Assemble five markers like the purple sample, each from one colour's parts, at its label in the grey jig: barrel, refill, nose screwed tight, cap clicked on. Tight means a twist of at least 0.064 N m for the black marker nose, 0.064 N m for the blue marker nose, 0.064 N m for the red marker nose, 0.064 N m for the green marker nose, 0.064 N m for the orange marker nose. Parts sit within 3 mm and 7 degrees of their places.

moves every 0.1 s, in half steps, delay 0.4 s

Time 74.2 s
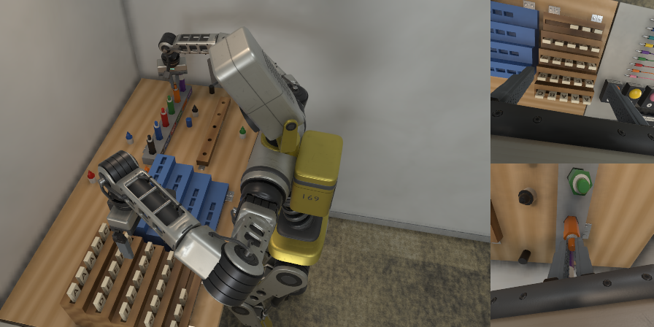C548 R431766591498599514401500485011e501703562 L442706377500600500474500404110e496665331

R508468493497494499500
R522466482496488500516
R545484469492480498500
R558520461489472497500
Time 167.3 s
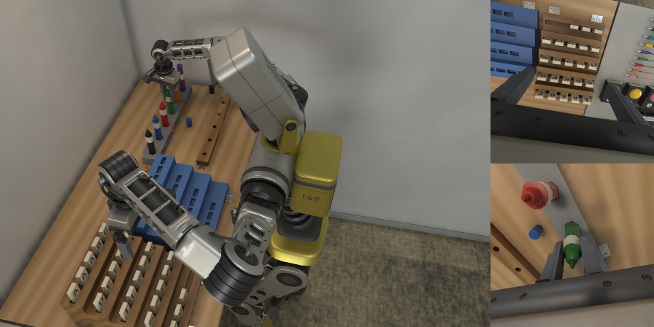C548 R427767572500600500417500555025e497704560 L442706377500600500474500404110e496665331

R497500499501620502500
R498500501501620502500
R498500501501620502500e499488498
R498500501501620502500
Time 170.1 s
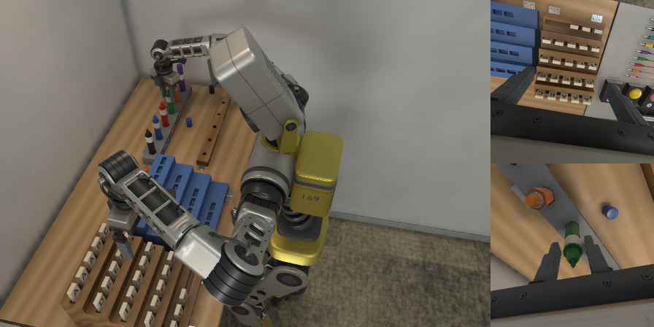C548 R427767572500600500587499450037e497700559 L442706377500600500474500404110e496665331

R499500498500380500500
R500500500500380500500
R500500500498382501500
R500500500498382501500e501502502
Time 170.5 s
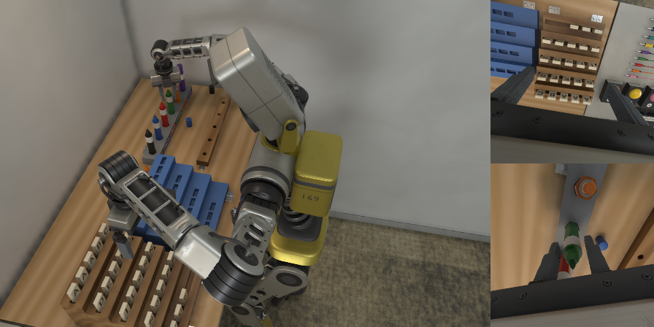C548 R427767572500600500593500536037e497701559 L442706377500600500474500404110e496665331

R500500500500380500500
R500500500500380500500
R500500500500380500500
R498500501500380500500
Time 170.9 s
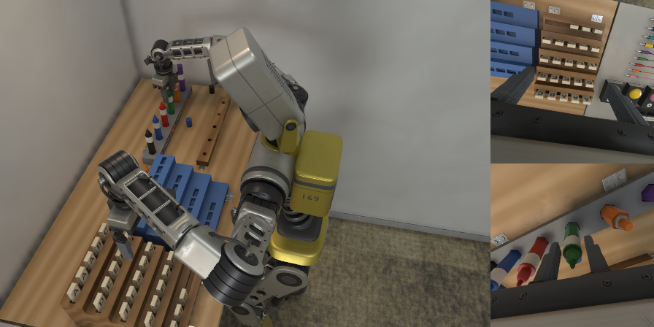C548 R427767572500600500531500595037e497702560 L442706377500600500474500404110e496665331

R500500500500380500500
R500500500500380500500e500498500
R501500502500380500500
R500500500500380500500
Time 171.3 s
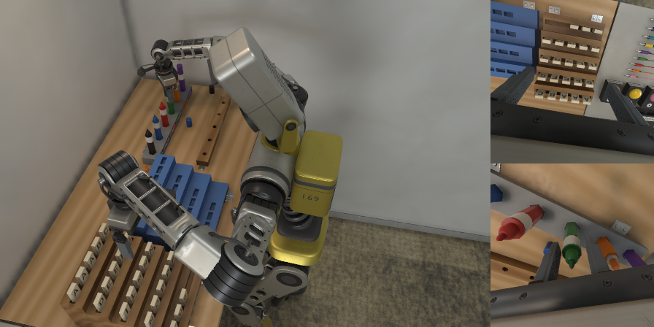C548 R427767572500600500445500583037e497703560 L442706377500600500474500404110e496665331

R500500500500388500482
R500500500500430500500
R500500500500474500500
hold
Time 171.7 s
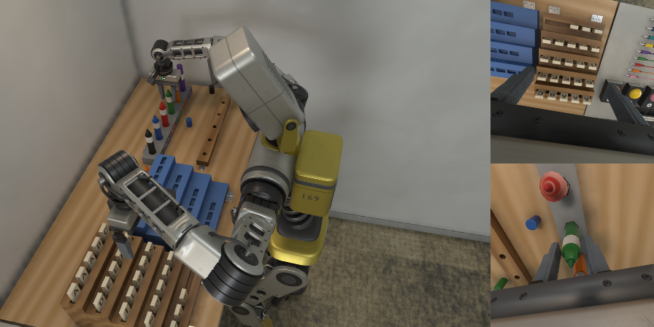C548 R427767572500600500400500509037e497703560 L442706377500600500474500404110e496665331

R500500500500510500500
R500502500500550500492
R500502500500594500500
R500502500499616498500e495492496
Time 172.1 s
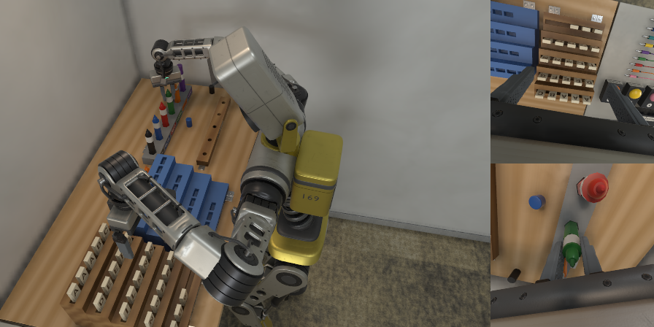C548 R427767572500600500406500467025e498704560 L442706377500600500474500404110e496665331

R500502500499620498500
R500502500500620500500
R500502500500620500500
R500502500500620500500
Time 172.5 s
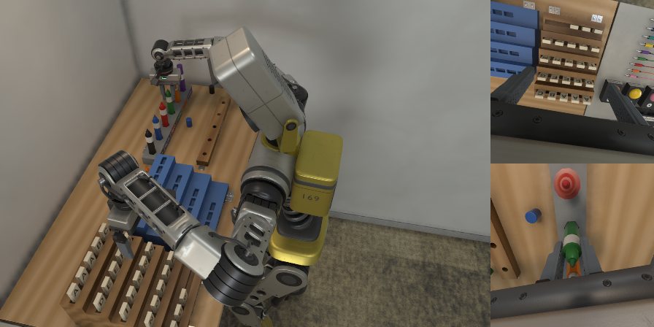C548 R427767572499600500400499502025e498704560 L442706377500600500474500404110e496665331

R499502498500620500500
R499502498501620502500
R497502499499620503500e500494500
R498502501499620503500
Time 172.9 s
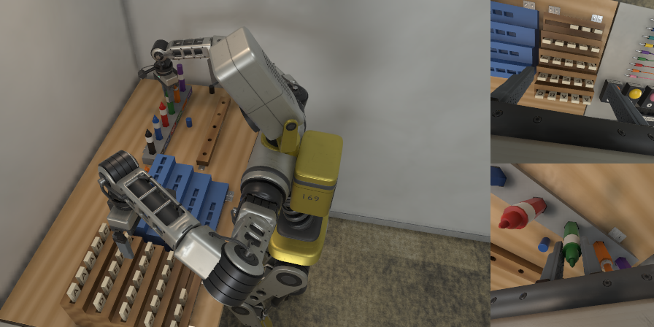C548 R427767572500600500449500586025e497703560 L442706377500600500474500404110e496665331

R498502501500620500500
R498502501500620500500
R498502501501620502500
R498502501501620502500e499488498
